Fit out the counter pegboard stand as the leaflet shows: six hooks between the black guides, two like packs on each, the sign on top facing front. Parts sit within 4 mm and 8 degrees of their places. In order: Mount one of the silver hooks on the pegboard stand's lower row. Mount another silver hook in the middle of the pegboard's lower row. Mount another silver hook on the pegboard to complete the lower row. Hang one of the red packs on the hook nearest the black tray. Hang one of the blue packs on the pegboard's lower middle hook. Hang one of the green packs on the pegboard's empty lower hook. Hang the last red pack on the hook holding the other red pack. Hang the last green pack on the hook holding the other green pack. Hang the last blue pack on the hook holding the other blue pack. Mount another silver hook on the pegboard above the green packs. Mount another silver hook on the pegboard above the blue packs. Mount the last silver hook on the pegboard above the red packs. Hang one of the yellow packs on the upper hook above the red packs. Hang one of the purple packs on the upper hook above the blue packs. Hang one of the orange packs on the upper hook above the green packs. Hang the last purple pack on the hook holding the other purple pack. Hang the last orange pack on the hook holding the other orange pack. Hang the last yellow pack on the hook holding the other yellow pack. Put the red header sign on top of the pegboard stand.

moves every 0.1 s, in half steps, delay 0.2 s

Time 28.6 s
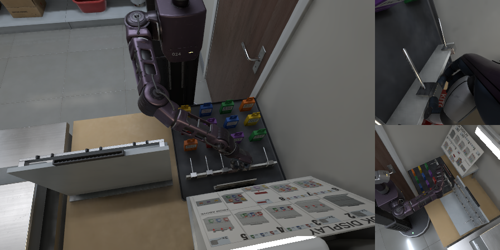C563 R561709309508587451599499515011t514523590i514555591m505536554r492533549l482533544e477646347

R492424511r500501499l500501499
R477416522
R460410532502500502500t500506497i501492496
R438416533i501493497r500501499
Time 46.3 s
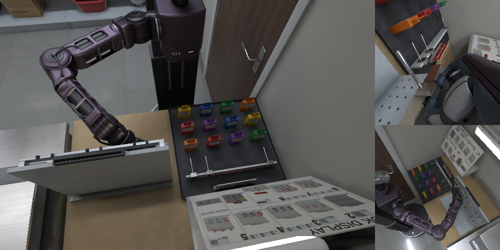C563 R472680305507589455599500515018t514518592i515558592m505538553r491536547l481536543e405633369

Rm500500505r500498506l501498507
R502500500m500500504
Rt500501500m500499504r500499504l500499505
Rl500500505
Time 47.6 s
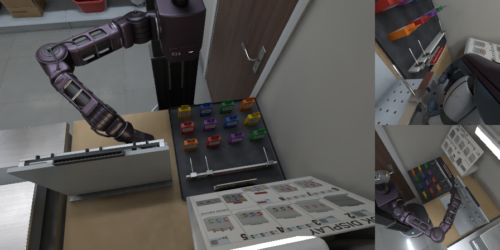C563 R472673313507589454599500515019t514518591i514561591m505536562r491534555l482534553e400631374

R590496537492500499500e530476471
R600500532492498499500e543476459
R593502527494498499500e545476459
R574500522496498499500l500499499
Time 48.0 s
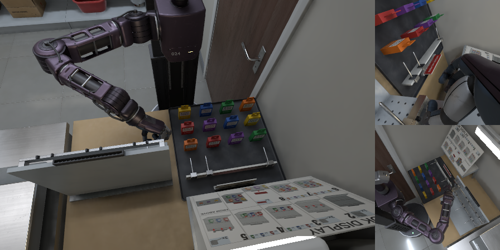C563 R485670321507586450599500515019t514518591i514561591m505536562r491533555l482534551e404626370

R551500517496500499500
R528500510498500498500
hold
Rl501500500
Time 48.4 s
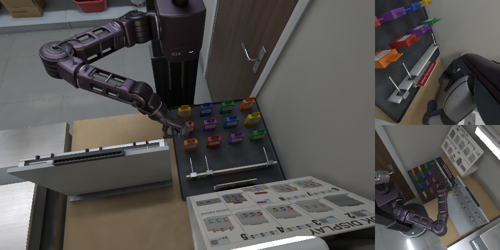C563 R498671324508584447599500515019t514518591i514561591m505536562r491533555l482533550e411623365

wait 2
Rt500499501i500501502m500500501
Rt501496507i500506509m499501510r500499504
Rt501486513i501517514m498508527r499502523l501498511
Rt501477512i503522511m498532540r497524543l499508531
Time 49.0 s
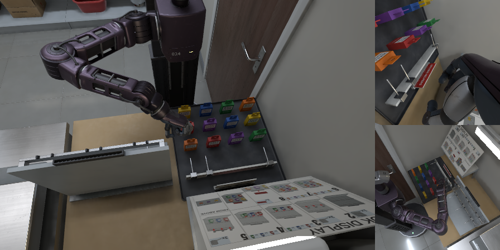C563 R498671324508584447599500515020t514517591i514562592m505536563r491533555l482533550e411623365

Rt500476505i504517504m499550532r497548542l496535539
Rt498485500i503508500m500539517r499549525l493555524
Rt498493499i502505499m501524502r500536506l493547506
Rm500511499r501517499l498525495
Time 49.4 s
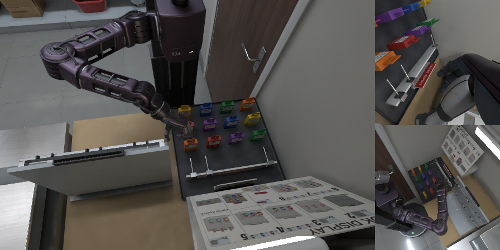C563 R498671324508584447599500515064t515497604i516584605m503562603r490552597l481539581e411624365

Rr500509499l500508496
Rr500504499 B498500500
Rl500502499 B488498500
B473496500
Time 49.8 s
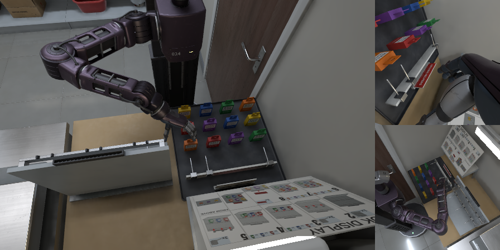C563 R498671324508584447599500515081t513489603i518589604m503589605r490589603l476586586e411623365

B459495500
B452494500
R501496510 B455494500
B465495500
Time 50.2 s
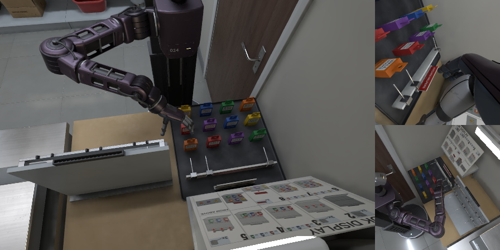C563 R495671333508585447599500515081t512490603i518589604m503590605r490590602l476588586e407623375

B482498500
hold
hold
hold
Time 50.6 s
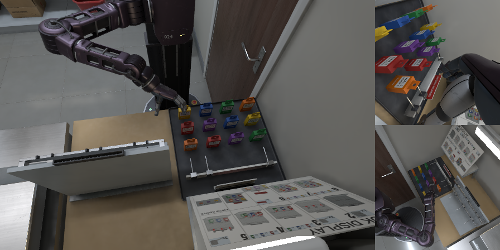C563 R490670350509584446599500516081t513490603i518589604m503590605r490590602l476588586e403624388

hold
hold
hold
hold
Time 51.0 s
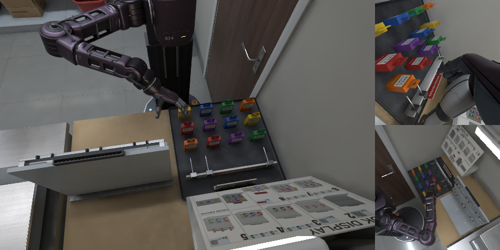C563 R490671348508584447599500515081t513490603i518589604m503590605r490590602l476588586e403624388

R522506497498500500500t500502501i500498501m500497501r500497500l500498501
R542512496496500499500t500511501i500488501m500487500r500488500l501491505
R570520492492500499500t500512501r500488500
R589526489490500499500t500505502i500497501m500501500r500495500l500496502
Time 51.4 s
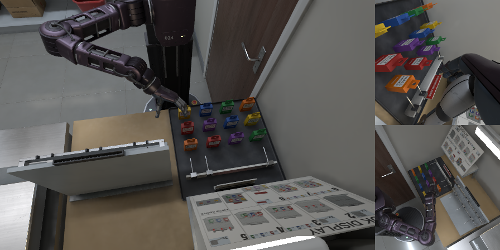C563 R492671348509584446599500515081t513490604i518588605m503588605r490588602l476587586e406624386

R605530487490498497500t500509502i500499501m500502500r500498500l500498501
R611532484488498498500t500503500i500498500m500498500r500498500l500499500
R613534484488500498500t500498500i500498500m500496500
R611536486488500498500t500505501i500495500m500493500
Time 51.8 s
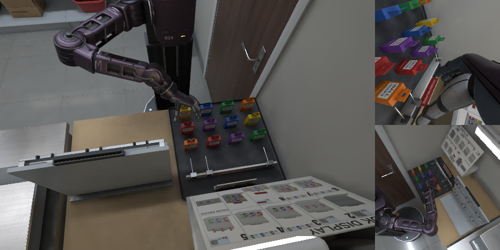C563 R510676345509581442599500516067t513502606i518580607m503583605r490579602l477579590e422627376

R599544488488500498500t500497499i500500499m500498500e593544472
R581552490490500497500t500498499
R552552496t500494498i500501499
R524546500496498499500t500498499
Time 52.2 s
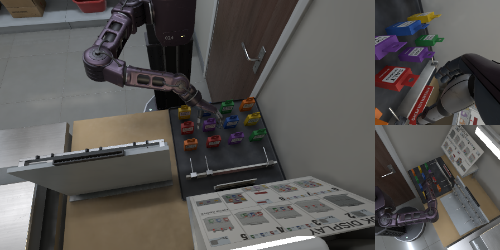C563 R528683341510576436599501516060t513504607i518575606m503576605r490577602l477578590e437634370

R506526501t500501499
Rt500503500
Rt500503500i500497500m500499500
Rt500512501i500493501m500496500
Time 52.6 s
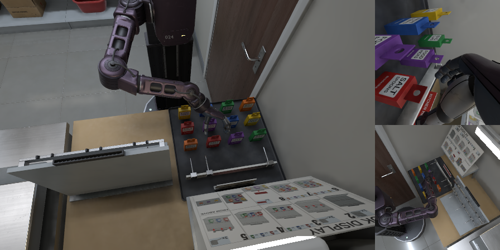C563 R535692340511574434599500516064t513500605i518576605m503577605r490577602l477578590e443641369

Rt500504500i500498500m500499500
R503508504t500498500i500503500m500501500
R503526504t500494499
R502542502
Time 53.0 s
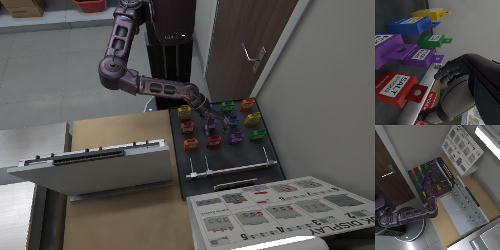C563 R535692340511574434599500517053t513508605i518572606m503575605r490577602l477578590e443642369

R500550498
R502548498
R502542498
R502530500
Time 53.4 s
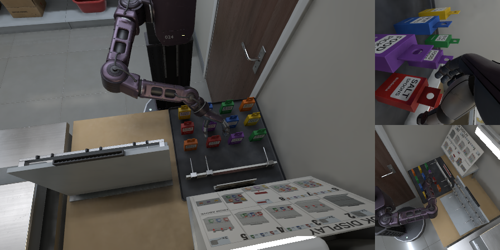C563 R535700340511574434599500516062t513502604i518576606m503576605r490577602l477578590e444649370

R502514500500500500500
hold
hold
Rt500505500i500491500m500495500r500495500l500491502
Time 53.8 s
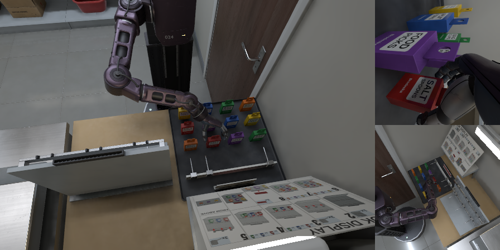C563 R535705339511574434599500516062t513502604i518577606m503576605r490577602l477578590e445652370

hold
Rt500505500i500496500m500495500r500495500
Rt500505500i500501500m500495500r500495500
Rt500503500i500499500m500499500r500493500l500497500
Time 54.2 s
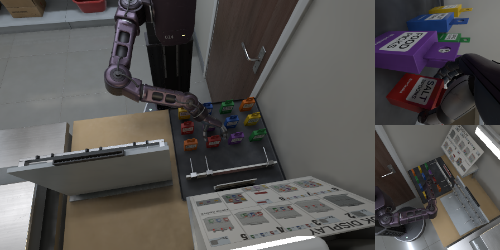C563 R535705339511574434599500516053t513505604i518570606m503572605r490573602l477570592e445652370

Rt500511500i500493500m500498500
Rt501519498i500489499m500496499
Rt501521498i499488499m500494499
Rt502521497i499487498m500492499r500498500l500499500
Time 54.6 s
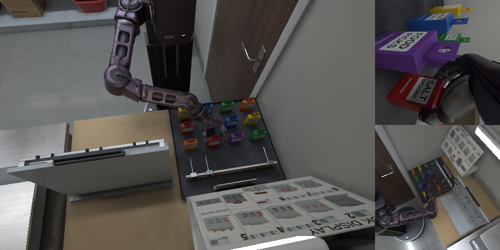C563 R535705339511574434599500516050t512508605i518570606m503571605r490566602l477567592e445652370

Ri499486498r500498500l500498500
Rt501521497m500492499r500498500
hold
hold
R500480502
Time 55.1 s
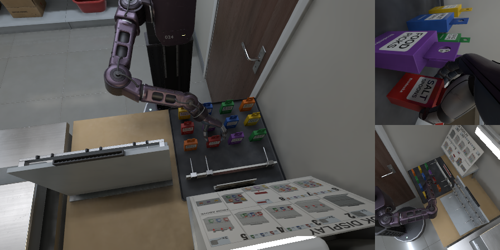C563 R535705339511574434599500516048t513509605i517570605m503570605r490564602l477565592e445652370

R500458502
R502426502
R501406504
R494394503
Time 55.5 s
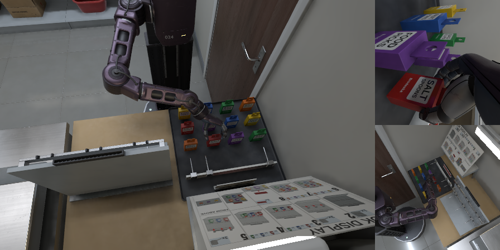C563 R535698339511574434599500516048t513509605i517569605m503570605r490564602l477565592e444646370

R484396502e476416503
R456418500e455426511
R425448499
R398476497
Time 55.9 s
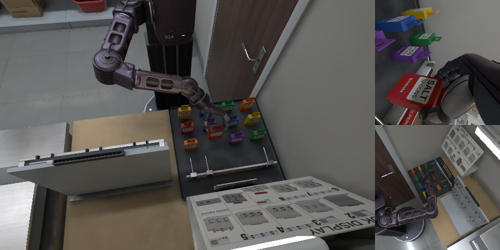C563 R531679339511574434599500517048t513509605i517569605m503570605r490564602l477565592e439631370

R386492496
R384502497
R386504494
R388512492
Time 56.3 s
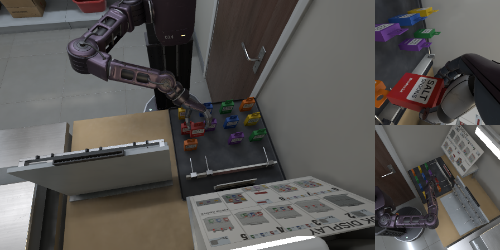C563 R510676338511574434599500517048t513509605i517569605m503570605r490564602l477565592e419628377

R389522490e419496554
R393536489e429500553
R397546485
R406550481e451518541
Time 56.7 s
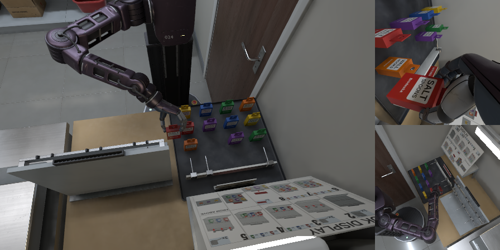C563 R490679337512574434599500517048t513509605i517569605m503570605r490564602l477565592e406628384

R418548480e461530534
R440536476e475526522
R462522475e489514510
R484508484
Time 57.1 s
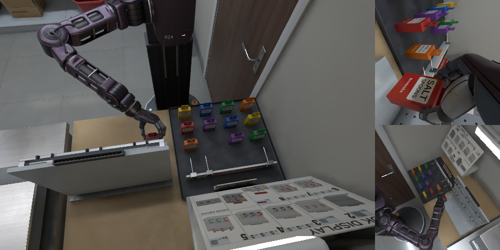C563 R472688333511574434599500517048t513509605i517569605m503570605r490564602l477565592e396631393

hold
R502498500500502500500
R502498502
hold
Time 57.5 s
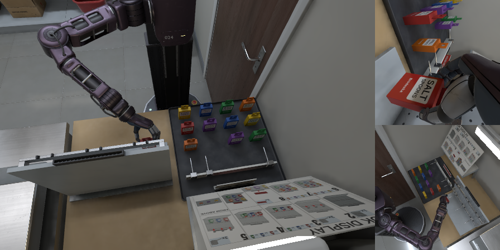C563 R468690330511574434599500516048t513509605i517569605m503570605r490564602l477565592e395633394

hold
R503498493496498503500
R504498485
R507500479
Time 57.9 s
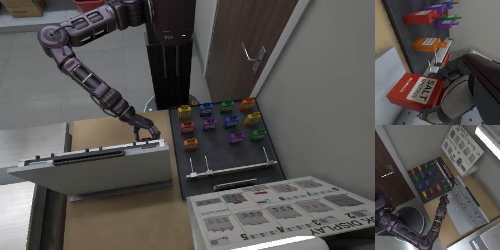C563 R468690329511574434599500516048t513509605i517569605m503570605r490564602l477565592e395633394

R506500475498500500500
R508500469
R509502462
R510502458t500521497i500487499
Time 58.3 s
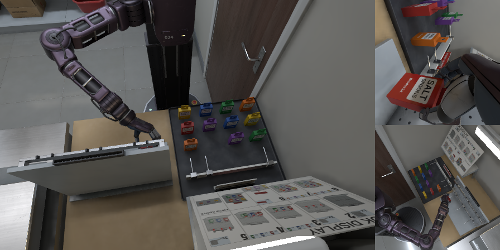C563 R469690324511573433599501517048t513509605i517569605m503570605r490564602l477565592e397634391

R508502460
R507502467
R506504475
R504504487
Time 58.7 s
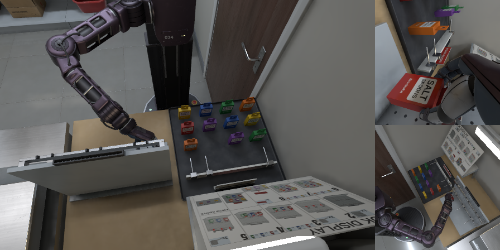C563 R470691316511573433599501517048t512509605i518569606m503570605r490564602l477565592e402638387

hold
R502498502
hold
hold
Rt501511499i500493499m500496499
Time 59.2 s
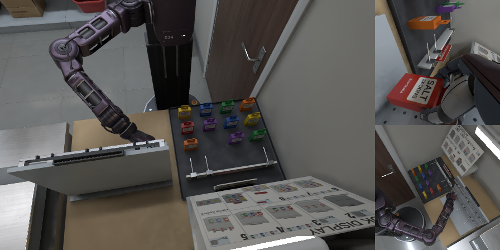C563 R471692313511573433599501517048t512509605i518569606m503570605r490564602l477565592e403639386

Rt500499500i500499500m500499500
Rt500498500i500502500m500502500r500502500l500503500
Rt500496500i500504500m500504500r500505500
Rt500494500i500507500m500507500r500513500l499513499
Ri500506500
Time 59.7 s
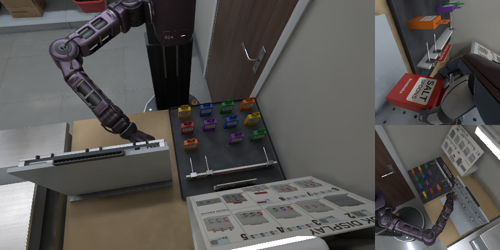C563 R471692313511573432599501517053t512506605i518571606m503571605r490564602l477566592e403639386

Rt501497500i500503500m500503500l500508498
Rt501500500
hold
hold
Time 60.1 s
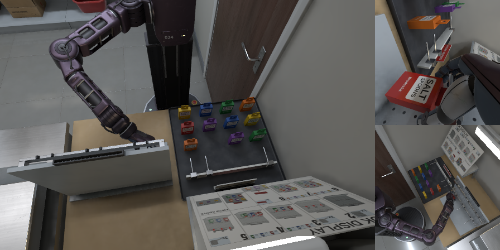C563 R471691313511573432599501517063t512501605i518577606m503577605r490576602l477577591e403639386

R499488520l499503499
R495476537e479470519
R492466556
R492462568
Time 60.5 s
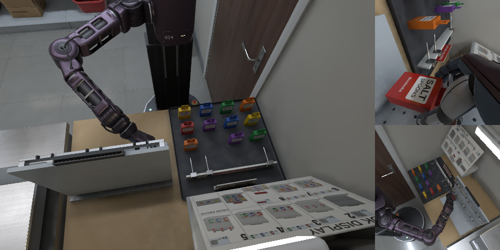C563 R470690315511573433599501517063t513502605i518577606m503577605r490577602l478576591e401636388

R498464581
R510468585
R545480576502500500500
R581492559
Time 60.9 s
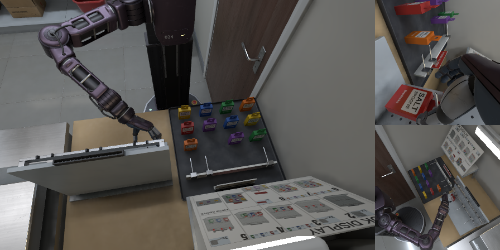C563 R469683329511573432599501516063t513502605i518577606m503577605r490577602l477577591e394629395

R608500545
R617502542502500500500
R615502542
R615502542
